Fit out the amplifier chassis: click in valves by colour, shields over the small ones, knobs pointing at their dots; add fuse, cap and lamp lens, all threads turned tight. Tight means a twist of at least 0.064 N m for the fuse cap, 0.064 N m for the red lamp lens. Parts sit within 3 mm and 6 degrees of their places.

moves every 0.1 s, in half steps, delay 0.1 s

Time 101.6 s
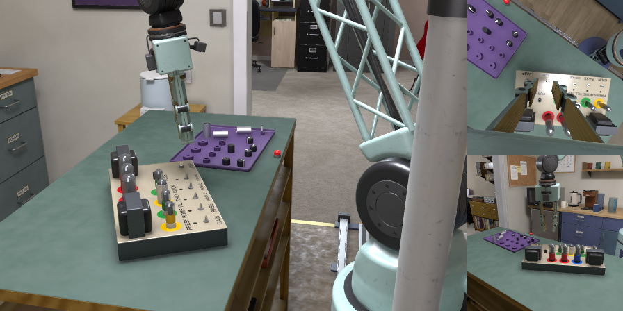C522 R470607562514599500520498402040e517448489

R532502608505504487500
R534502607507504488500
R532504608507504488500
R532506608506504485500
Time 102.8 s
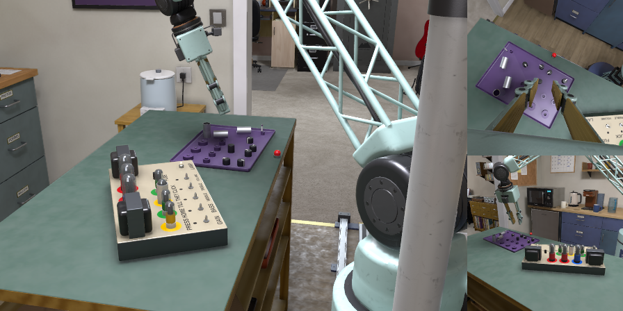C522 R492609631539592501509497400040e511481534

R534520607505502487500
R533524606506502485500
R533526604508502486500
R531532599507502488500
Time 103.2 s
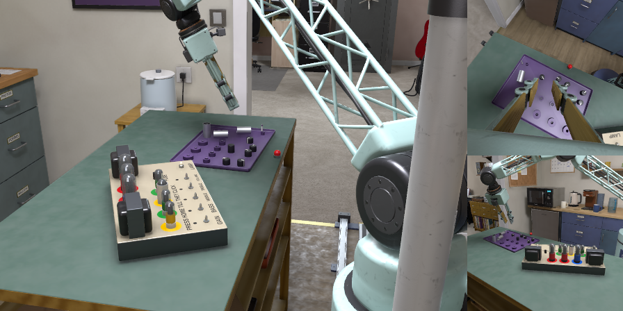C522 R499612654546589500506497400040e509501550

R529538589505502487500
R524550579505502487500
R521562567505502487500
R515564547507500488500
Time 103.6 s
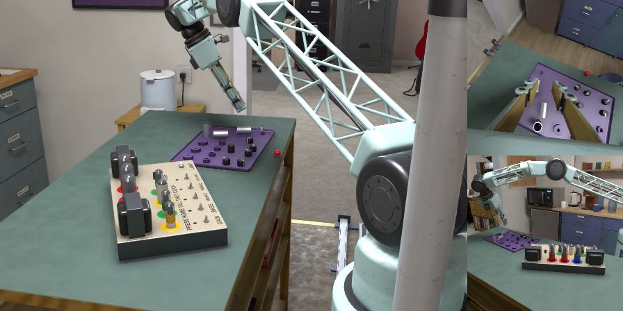C522 R505621672552585499502497400040e508528564

R509562525506500490500
R503546510
R500536504
R500518500
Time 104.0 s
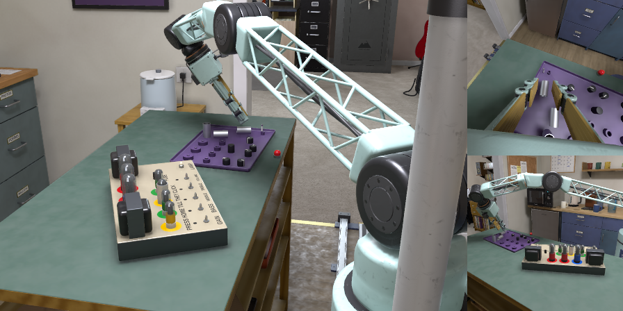C522 R507632677557582500501499400040e506545570

hold
hold
R500500500500500500500
hold
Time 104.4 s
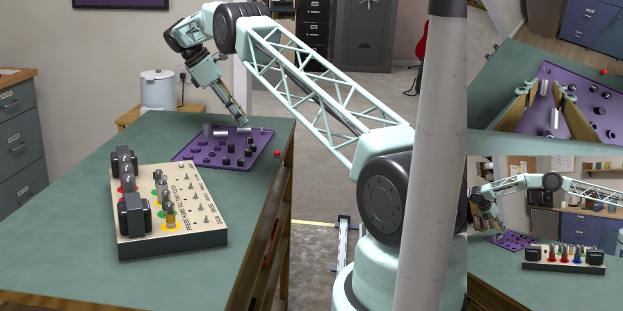C522 R507634677557582501502500400040e506544569

hold
hold
R500510500
R501518498
R501528498
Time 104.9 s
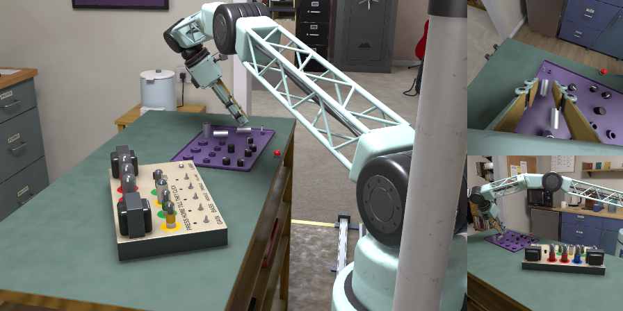C522 R507634677557582501502500400040e506545570

R500530500
R499524502
R500514500
hold
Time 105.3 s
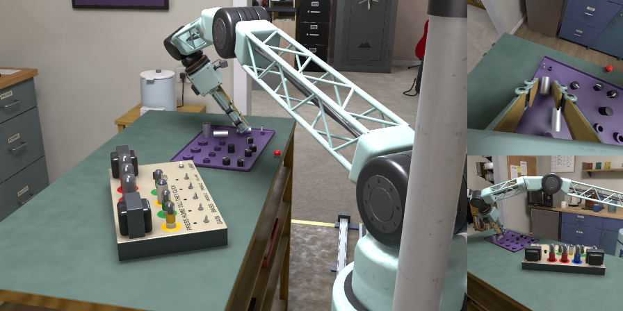C522 R507640677557582501502500400040e505547570

hold
hold
R500500500500500500460
hold
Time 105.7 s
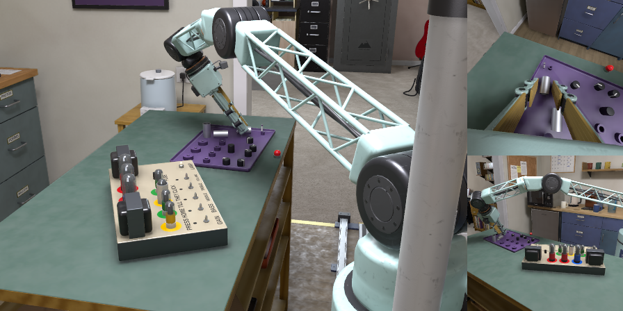C522 R507641677557582501502500400040e505547570

hold
hold
hold
hold
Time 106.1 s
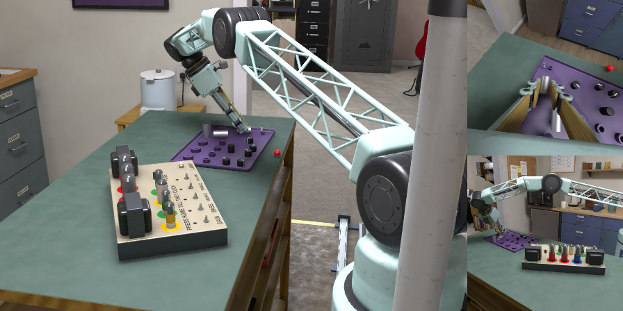C522 R507641677557582501502500400025e505547570

hold
hold
R500486500499500502500
R498470499498500504500
R499450497498498510500
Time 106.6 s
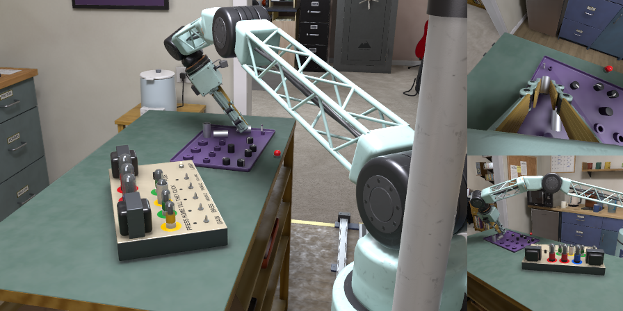C522 R507639677557582501502500400025e505547570

R498438495497496514500
R496422479494496519500
R493416465493496523500
R489424448492496525500
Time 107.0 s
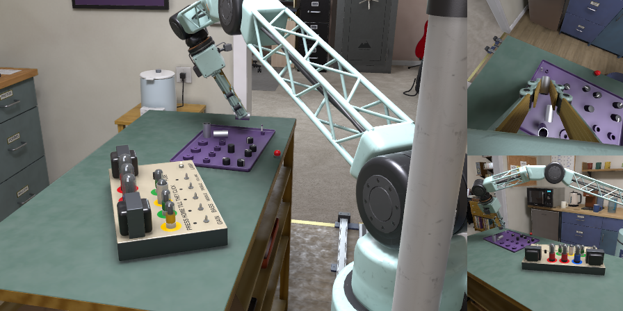C522 R506624674548588500505498400025e509532567

R485442436492496525500
R483454424490496524500
R479460414490494524500
R478468405489494526500
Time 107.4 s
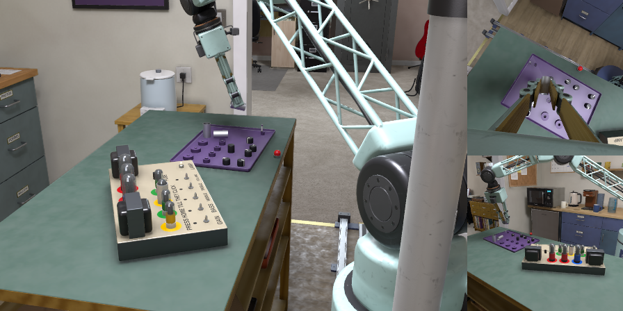C522 R502612659533594499511495401025e516505556

R476472400489496528500
R476478400489496528500
R477482398487496527500
R477484396487494527500
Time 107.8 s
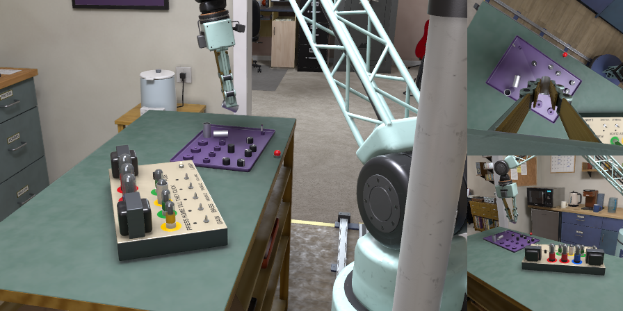C522 R497607637515599496517493402025e524481540

R476486395487494527500
R475488397487494527500
R477492398487494527500
R477492398487494527500
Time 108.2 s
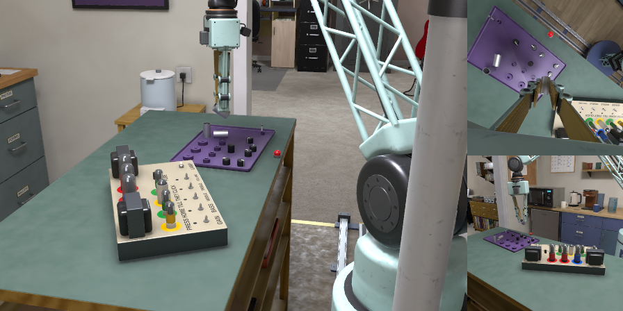C522 R491604614497600491523492403025e530466526

R476492395487494527500
R476494395487494527500
R476496395487494527500
R475496397489492528500
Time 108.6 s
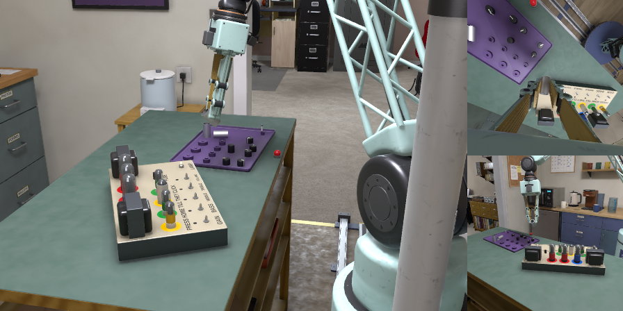C522 R486603591478596485529491405025e537455514

R477498398489492526500
R477500396488492525500
R476500395487492527500
R475500397487492527500
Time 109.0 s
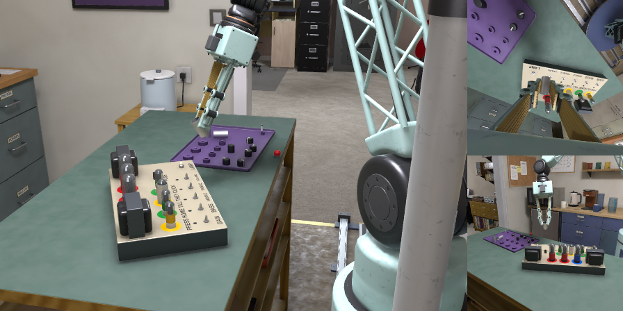C522 R480602568462590478535493407025e541448504

R477502398488492525500
R475504397489492526500
R476504395489492526500
R477506396489492528500
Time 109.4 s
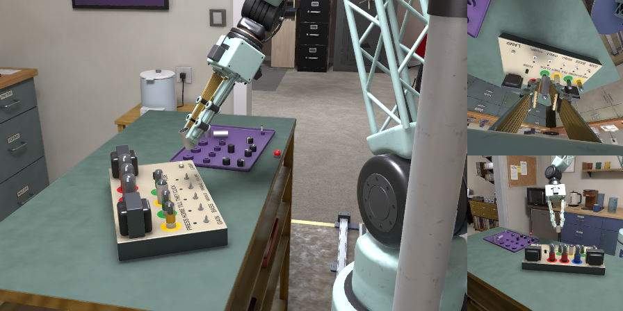C522 R475603545447580472541495409025e544445499

R477508398487490527500
R476512400488490525500
R475518401489492526500
R481524414491492522500
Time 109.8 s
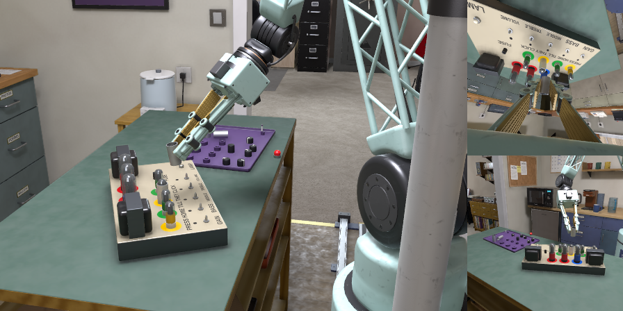C522 R469605523435567464546498411025e544445499

R487528441491494518500
R492530467494494510500
R496526488496496505500
R499520497
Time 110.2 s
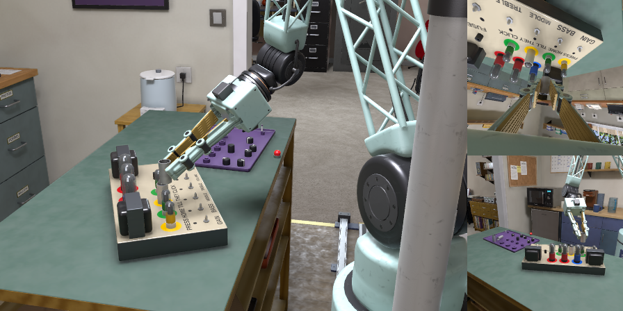C522 R467610512429558460549500413025e540450507

hold
hold
hold
hold
